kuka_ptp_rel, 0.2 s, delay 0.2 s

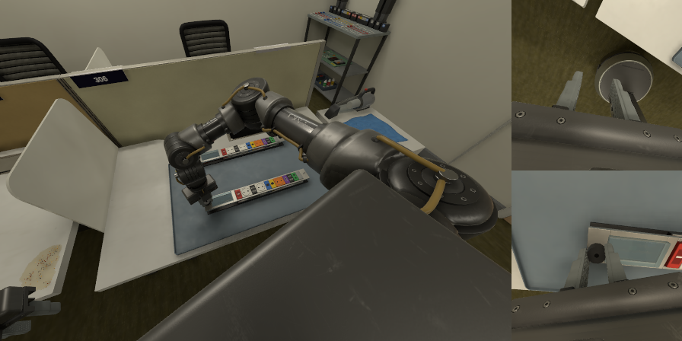R joints 84 8 -109 92 -70 -7 -10, 481 -70 66, 0 0 -100, 6 -100 0, 24. L joints 118 55 -129 139 -68 -1 169, 359 350 208, 0 0 -100, 0 -100 0, 42. Torso joints 740. Base. Head -36 53. Camera 110 -44 688, 49 -36 -80, -59 -81 0

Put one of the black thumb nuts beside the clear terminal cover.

R: PTP_REL {A1 -0.02, A2 -0.09, A3 0.02, A4 -0.06, A5 -0.10, A6 -0.03, A7 0.32}
R: GRIP(35.9)
L: PTP_REL {A1 0.00, A2 0.05, A3 -0.01, A4 -0.03, A5 0.00, A6 0.00, A7 -0.07}
